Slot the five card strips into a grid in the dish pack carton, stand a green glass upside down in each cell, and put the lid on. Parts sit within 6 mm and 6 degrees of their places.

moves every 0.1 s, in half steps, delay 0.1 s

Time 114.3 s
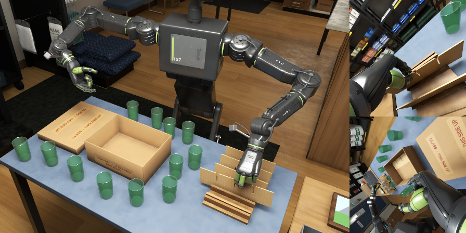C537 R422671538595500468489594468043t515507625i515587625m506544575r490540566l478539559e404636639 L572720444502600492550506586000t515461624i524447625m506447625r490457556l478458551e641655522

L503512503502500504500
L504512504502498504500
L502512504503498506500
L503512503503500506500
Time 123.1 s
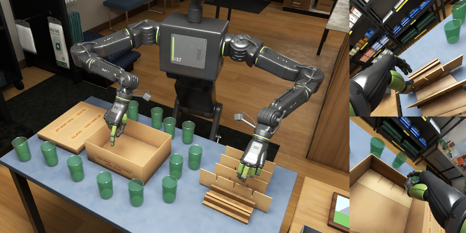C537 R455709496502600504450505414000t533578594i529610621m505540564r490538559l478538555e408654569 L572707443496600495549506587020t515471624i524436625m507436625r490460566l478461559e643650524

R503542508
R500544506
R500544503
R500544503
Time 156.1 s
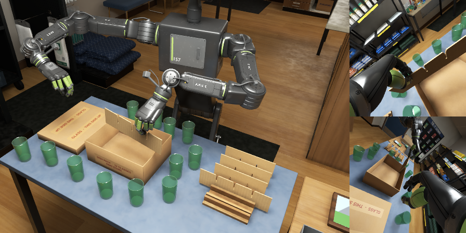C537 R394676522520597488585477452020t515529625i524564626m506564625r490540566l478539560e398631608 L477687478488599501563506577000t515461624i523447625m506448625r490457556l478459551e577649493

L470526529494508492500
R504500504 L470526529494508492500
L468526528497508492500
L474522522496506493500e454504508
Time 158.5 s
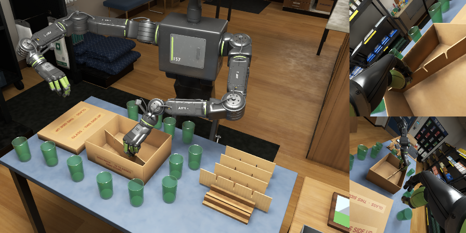C537 R393676522518598489585479453020t515529625i524564626m506564625r490540566l478539560e398631606 L466722484492600497575508566000t514461624i523447625m506448625r490457556l478459551e567667498

hold
L506504508500488500500
L510508512500476500500
L510508515497472500500
L510508515497472500500
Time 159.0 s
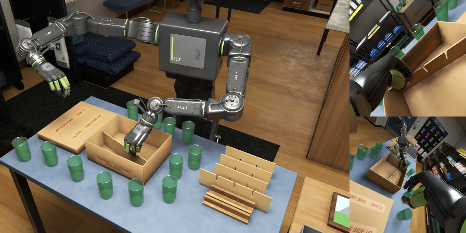C537 R393676522518598489585479453020t515529625i524564626m506564625r490540566l478539560e398631606 L467723486493600496566508574000t514461624i523447625m506448625r490457556l478459551e566669499

L509508514500476500500e475508509
L507506510500482500500
hold
hold
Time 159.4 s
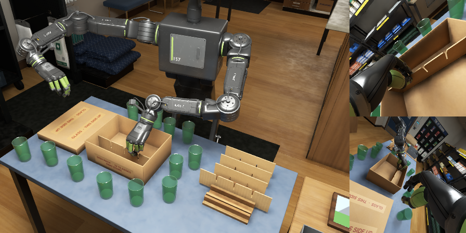C537 R393676522518598489585479453020t515529625i524564626m506564625r490540566l478539560e398631606 L468724487493600494553509584000t514461624i523447625m506448625r490457556l478459551e562671501

hold
L504504504
L506506506500498500500
L504508504
L503506503
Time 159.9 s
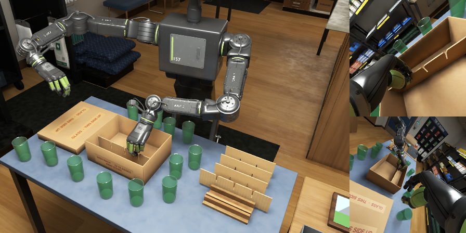C537 R393676522518598489585479453020t515529625i524564626m506564625r490540566l478539560e398631606 L468725487493600494553509585000t514461624i523447625m506448625r490457556l478459551e562672501

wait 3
Lt499492497i499503498m500505497
Lt500497499i500501499m500502499
Lt500501500i500499500m500499500
L504504504t500502500i500498500m500497500
hold
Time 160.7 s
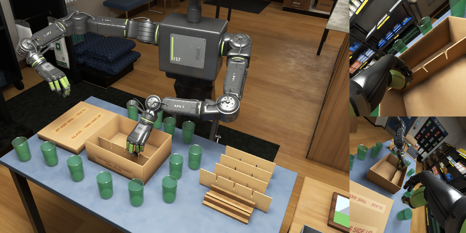C537 R393676522518598489585479453020t515529625i524564626m506564625r490540566l478539560e398631606 L468725487493600494553509585001t514462624i523446625m506447625r490457556l478459551e562672501

Lm500499500
L503498503
L503494503t500499500i500499500m500497500r500502502l500501502
L503492503t501500500i500498501r500502506l500501503
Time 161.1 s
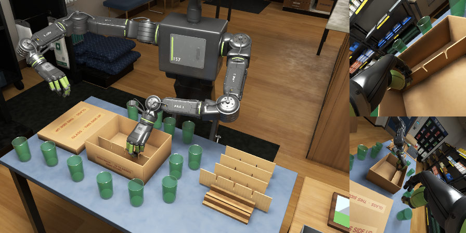C537 R393676522518598489585479453020t515529625i524564626m506564625r490540566l478539560e398631606 L468725488493600494553509585003t514463624i523445625m506446625r490457556l478459551e563672501

L503494503r500500505
L503496503r500500503l501501506
L503496503i501500500r500500502
L503494503r500500502
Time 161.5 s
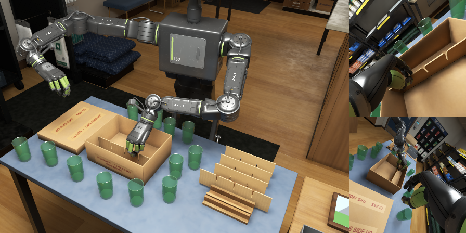C537 R393676522518598489585479453020t515529625i524564626m506564625r490540566l478539560e398631606 L468724487493600494553509585006t515463624i523443626m506443625r490459561l478460555e562671501

Lr500500502
L504496504r500500502
L504496504r500500502l500501501
hold
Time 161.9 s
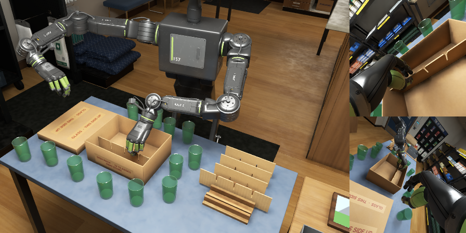C537 R393676522518598489585479453020t515529625i524564626m506564625r490540566l478539560e398631606 L468722488493600494553509585005t515463624i524443625m506443625r490459564l479460559e563670500

L503500503r500501501
Lr500501501
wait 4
L506502503
hold
L506502503
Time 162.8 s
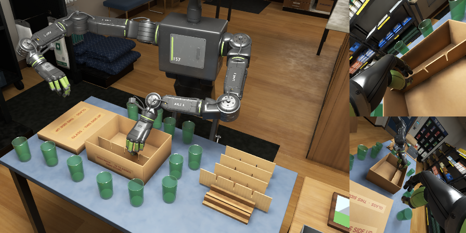C537 R393676522518598489585479453020t515529625i524564626m506564625r490540566l478539560e398631606 L468722487493600494553509585005t515463624i524443625m506443625r490460566l478461560e563670500

hold
hold
L503500503
hold
L501500501
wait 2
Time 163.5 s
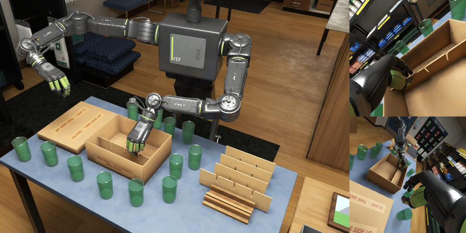C537 R393676522518598489585479453020t515529625i524564626m506564625r490540566l478539560e398631606 L468722487493600494553509585005t515463624i524443625m506443625r490460566l478461560e563670500

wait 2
L504498501
L504496501
L503492503
L503488503
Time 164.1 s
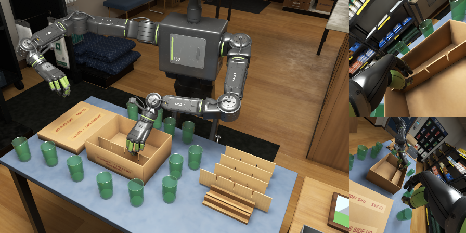C537 R393676522518598489585479453020t515529625i524564626m506564625r490540566l478539560e398631606 L468721487493600494553509585005t515463624i524443625m506443625r490460566l478461560e563670500

L503484503
L503486503
L503492503
hold
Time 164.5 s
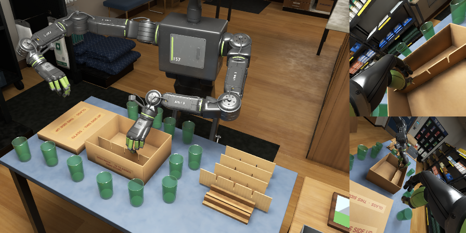C537 R393676522518598489585479453020t515529625i524564626m506564625r490540566l478539560e398631606 L468718487493600494553509585005t515463624i524443625m506443625r490460566l478461560e563669500

hold
hold
Rt500504499i500497499l500500499 L504484504
Rt501508498i500495498m500498499r500501498l501500498 L504466504t500507501i500493500m500494500
Rt500503499i500498499m501500500r500501500l501500500 L513452498m500493500e500470489
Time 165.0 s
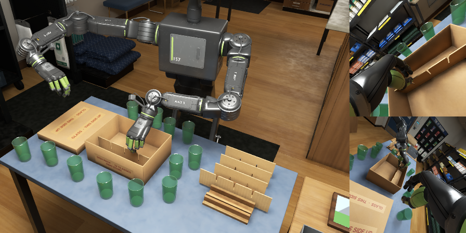C537 R393676522518598489585479453017t515531624i524563625m506564625r490540566l478539560e398631606 L469716487493600494553509585006t515463624i524443625m506442625r490460566l478461560e563667499

Rt500504499i500498500m500498500r500500498l501500499 L531448491
Rm500499500r500500497l500500497 L567464476501500499500t500503500
R506498506500498500500l500500497 L602486462501498499500
R511500503500494500500t500496502i500502501m500500501r500500502l500500502 L622498453501498499500e609490493
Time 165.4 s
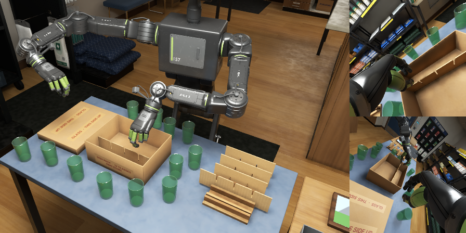C537 R393676522519598489585478453010t515536623i524560625m506562625r490540563l479539557e398631606 L479707483494600494552508585019t515470625i524436625m506436625r490460566l478461560e576662495

R518504501499488501500m500500501r500500502l500500502 L626500451e612486501
R532514495497472503500t500496501r500500502 L625500453501500499500e608486511
R546522489494454506500r500500501l500500501 L623502454501498499500e602488520
R556528484494444506500 L625502453e596486527
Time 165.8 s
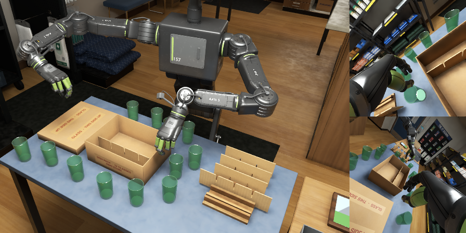C537 R398678520519598490592479468015t515532625i524562626m506562625r490540565l478539559e398630599 L506706471495600495552507585020t515471625i524436625m506436625r490460566l478461560e604659498

R562530481493440504500r500500501 L626504451500498497500e590484533
R565530481492438506500 L626502451501498496500e582480536
R562530484492438506500 L625502453e567480536
R562530484492438506500 L625500453501498499500e560482538
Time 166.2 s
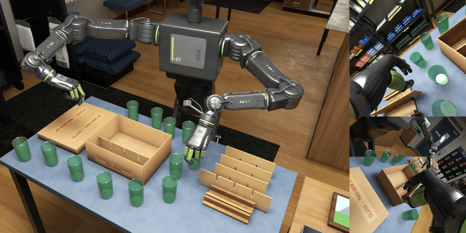C537 R409684516519598493598482508016t515532624i524562626m506562625r490540566l478539560e400630588 L529707461496600495551506586020t515471625i524436625m506436625r490460566l478461560e621655505

R560530483493438507500 L625502453e551484537
R560530483493438507500 L623508454501498499500e535490530
R560530483492438506500 L619516456e523492522
R559530481493438504500 L598528463
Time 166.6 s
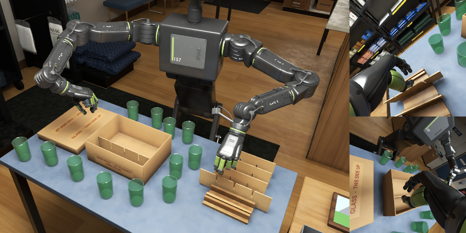C537 R422691511517598495584488554016t515532624i524562626m506562625r490540566l478539560e405630573 L556707450497600496550505587020t515471625i524436625m506436625r490460566l478461560e637650517

R556534484494442506500 L574534474
R544540489494456506500 L541524489
R527552495494472503500 L511510500
R511560503497486500500 L497502506499498499500
